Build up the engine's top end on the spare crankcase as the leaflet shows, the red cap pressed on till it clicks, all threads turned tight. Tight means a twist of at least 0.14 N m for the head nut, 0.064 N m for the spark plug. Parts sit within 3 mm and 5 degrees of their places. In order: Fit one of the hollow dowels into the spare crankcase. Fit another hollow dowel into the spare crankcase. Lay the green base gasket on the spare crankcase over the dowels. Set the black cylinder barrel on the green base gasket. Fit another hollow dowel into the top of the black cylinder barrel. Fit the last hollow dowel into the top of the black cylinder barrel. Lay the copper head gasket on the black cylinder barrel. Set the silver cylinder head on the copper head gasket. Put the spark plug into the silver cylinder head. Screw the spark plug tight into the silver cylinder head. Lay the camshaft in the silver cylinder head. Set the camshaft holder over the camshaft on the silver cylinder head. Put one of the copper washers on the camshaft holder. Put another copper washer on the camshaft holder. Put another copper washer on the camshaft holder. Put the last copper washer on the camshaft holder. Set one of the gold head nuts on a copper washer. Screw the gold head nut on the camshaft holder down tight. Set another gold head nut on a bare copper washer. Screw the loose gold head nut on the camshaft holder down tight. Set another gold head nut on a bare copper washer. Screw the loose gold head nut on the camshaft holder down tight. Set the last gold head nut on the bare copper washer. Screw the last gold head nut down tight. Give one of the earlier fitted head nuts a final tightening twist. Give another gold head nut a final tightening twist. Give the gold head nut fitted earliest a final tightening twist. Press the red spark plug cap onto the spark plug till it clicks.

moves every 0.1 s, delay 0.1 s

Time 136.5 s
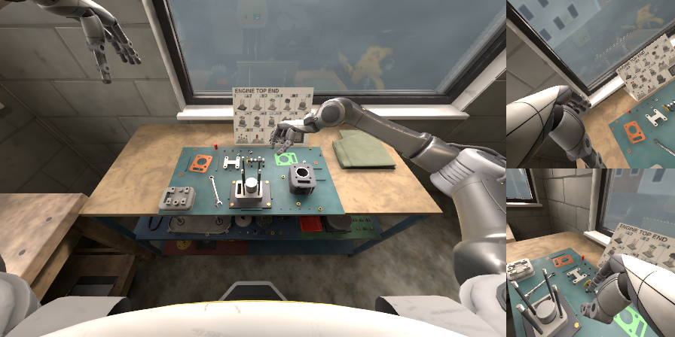C550 R521607369461588474449503586011t515531634i516571635m507547580r489544571e622572309 L418541367500600500500500400104t509510633i525388635m506387635r489387631e360536292 E500550

R500464499
R500474499
R501485499
hold
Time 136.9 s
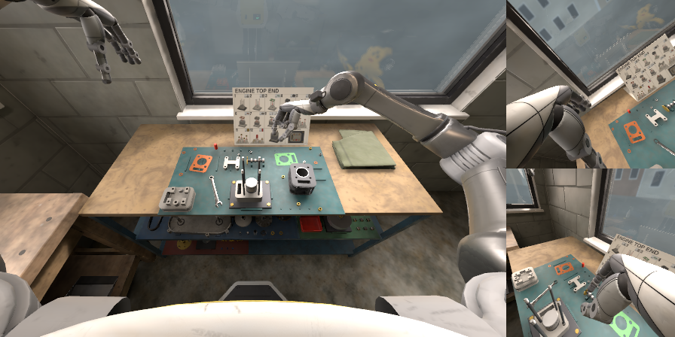C550 R521593369461588474449503586011t515531634i516571635m507547580r489544571e622566310 L418541367500600500500500400104t509510633i525388635m506387635r489387631e360536292 E500550

hold
R500500498
hold
R500499498
R498497497498501502500
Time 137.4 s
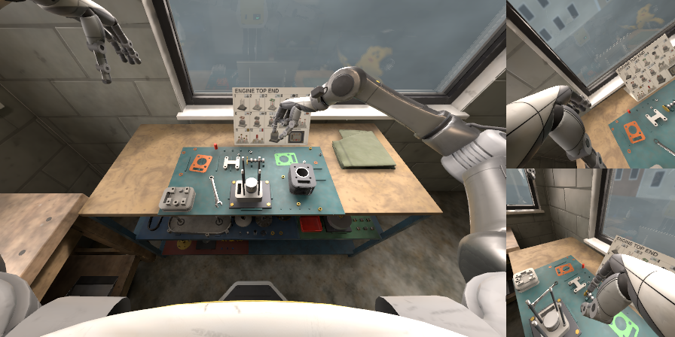C550 R521593369461588473449503586011t515531634i516571635m507547580r489544571e622566310 L418541367500600500500500400104t509510633i525388635m506387635r489387631e360536292 E500550

R494494495496503506500
R490491493493505510500
R486486490489508514500e499506499
R483481489485510518500e500505498
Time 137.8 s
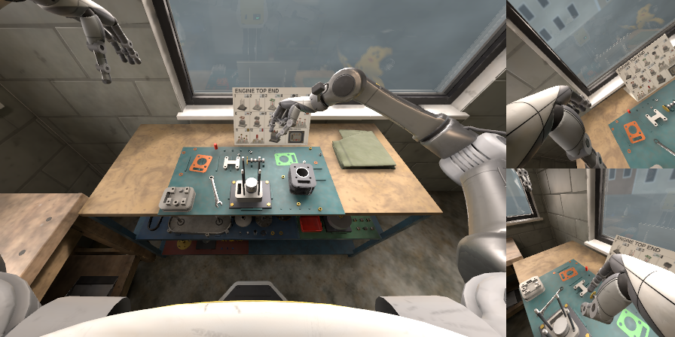C550 R516589366448579468454506589011t515531634i516571635m507547580r489544571e623568310 L418541367500600500500500400104t509510633i525388635m506387635r489387631e360536292 E500550

R481477487481512521500e500509497
R481472487476513525500e501511496
R482466489471515528500e503511494
R486462493466517531500e503512493
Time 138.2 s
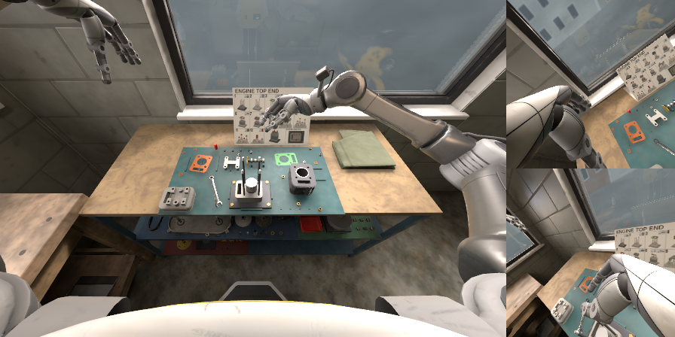C550 R507576361419543460467524592011t515531634i516571635m507547580r489544571e624571308 L418541367500600500500500400104t509510633i525388635m506387635r489387631e360536292 E500550

R491459497461517533500e503514492
R497458502456517535500e504514491
R505459509450517537500e504515490
R513464517445517538500
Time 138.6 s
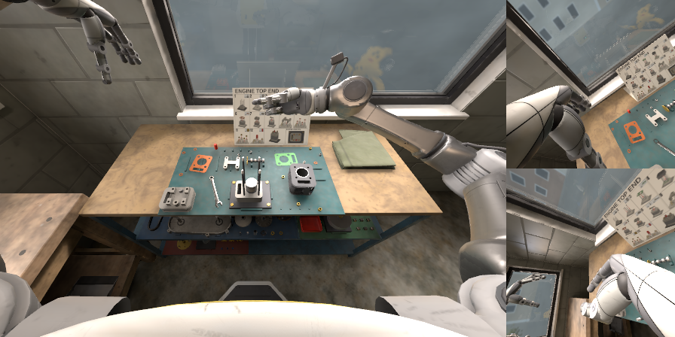C550 R505556363406476478467562571011t515531634i516571635m507547580r489544571e626575304 L418541367500600500500500400104t509510633i525388635m506387635r489387631e360537292 E500550

R521471524441516540500
R528481530437515541500
R534493534433514543500
R539505535431513544500
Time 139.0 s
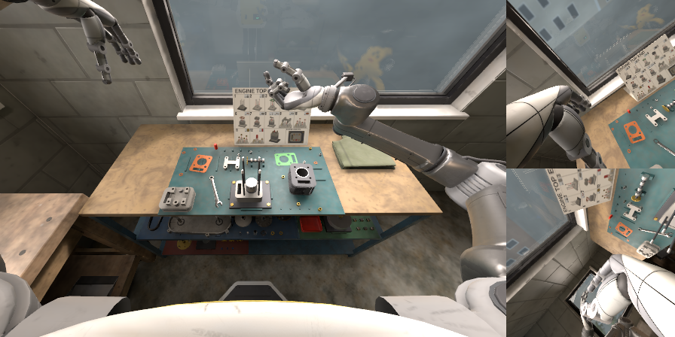C550 R517545379437436543434574514011t515531634i516571635m507547580r489544571e629579299 L418541367500600500500500400104t509510633i525388635m506387635r489387631e359537292 E500550

R539517531432512542500
R535525524435511539500
R529530516439511535500e509492492
R523533507442510531500e508491493
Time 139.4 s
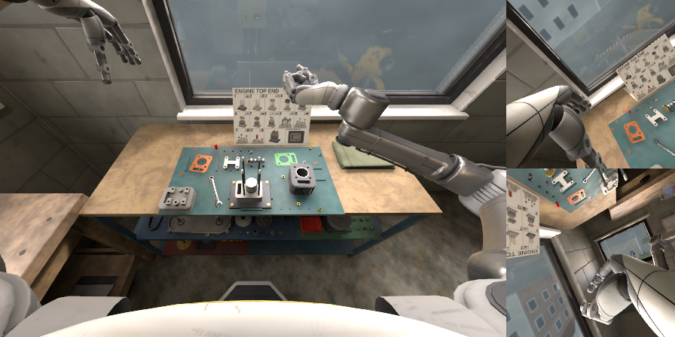C550 R533557392476481595404519479011t515531634i516571635m507547580r489544571e633578294 L418541367500600500500500400104t509510633i525388635m506387635r489387631e359537292 E500550

R519536498445510528500e509488493
R517537491448512525500e509485494
R519536486450513521500e510482493
R522534481452515518500
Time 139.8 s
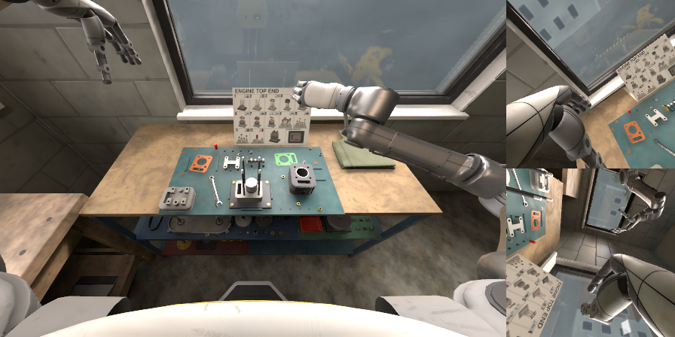C550 R541576390486548586404471500011t515531634i516571635m507547580r489544571e638572290 L418541367500600500500500400104t509510633i525388635m506387635r489387631e360537292 E500550

R527531477454518514500
R532526475457521511500e511476489
R536519473460523507500e510476489
R538514472465523504500e510478487
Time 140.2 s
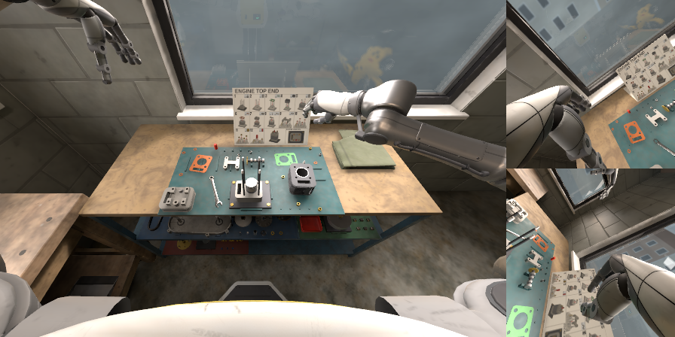C550 R555590378493589544418470548012t515531634i516571635m507547580r489544571e643563284 L418541367500600500500500400104t509510633i525388635m506387635r489387631e359537292 E500550

R537509473470521502500e509479487
R533505476475519500500e506482491
R527501480481516499500e504486493
R520499483486512499500e502489496
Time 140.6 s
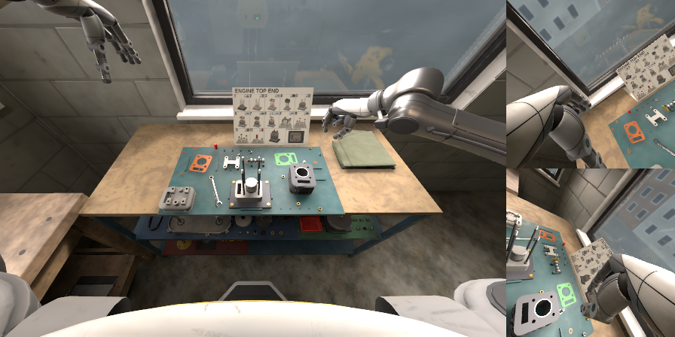C550 R569593367498600510436492577012t515531634i516571635m507547580r489544571e646554278 L418541367500600500500500400104t509510633i525388635m506387635r489387631e359536292 E500550

R514498488490508499500e501493498
R508499493494505499500
R503499497
R500499498500500499500
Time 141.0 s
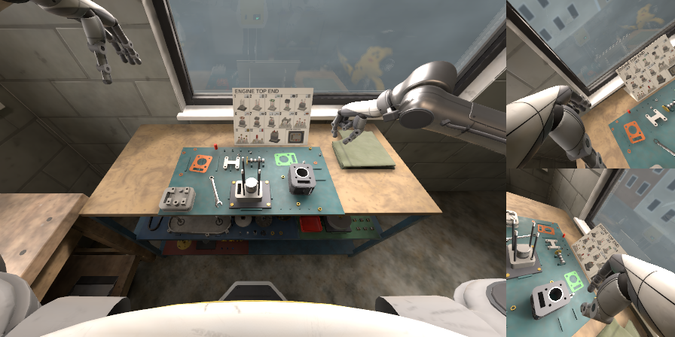C550 R573593363499600500443500582012t515531634i516571635m507547580r489544571e647552277 L418541367500600500500500400104t509510633i525388635m506387635r489387631e359537292 E500550

hold
R500499499
hold
Li499500500m500507500r500502500
Li496500500m499528494r499521500
Li493500500m499554474r499555485
